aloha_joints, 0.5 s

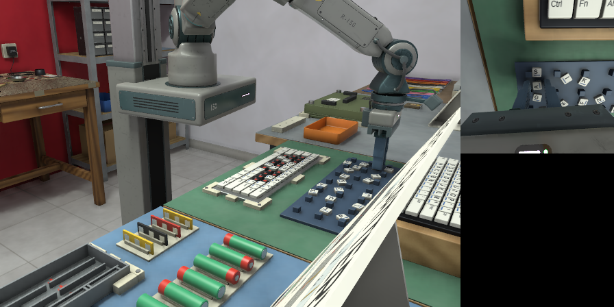R joints -136 -67 -126 90 -61 57 31, 620 -110 25, 0 0 -100, -4 -100 0, 24. Torso joints 523. Base. Camera 712 -971 324, -45 83 -33, 88 48 1
[-2.367, -1.163, -2.205, 1.562, -1.073, 0.995, 0.542, 0.22, 0.523, 0.000, 0.000, 0.000]

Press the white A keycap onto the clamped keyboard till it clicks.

[-2.365, -1.169, -2.207, 1.562, -1.075, 0.990, 0.541, 0.16, 0.523, 0.000, 0.000, 0.000]
